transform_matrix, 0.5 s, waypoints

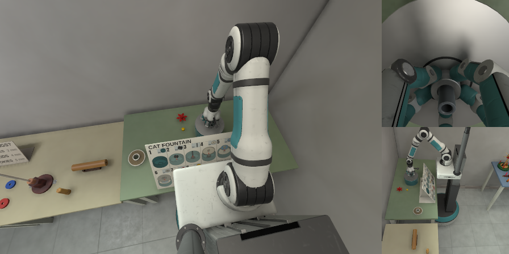R 496 -38 121, 0 0 -100, 83 55 0, 28, tips 0 -21 146, 21 -6 146, 13 19 146, -13 19 146, -21 -7 146. Base. Head -10 60. Camera 9 175 956, 49 -9 -87, -17 -98 0
matrix: -0.551 0.835 0.000 0.496 0.835 0.551 0.001 -0.038 0.001 0.000 -1.000 0.121; gripper: 0.028; thumb: 0.000 -0.021 0.146; index: 0.021 -0.006 0.146; middle: 0.013 0.019 0.146; ring: -0.013 0.019 0.146; little: -0.021 -0.007 0.146
base: 0.000 0.000 0.000
head: -0.175 1.045

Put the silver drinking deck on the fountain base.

matrix: -0.551 0.835 0.002 0.496 0.835 0.551 0.001 -0.037 0.000 0.002 -1.000 0.114; gripper: 0.016
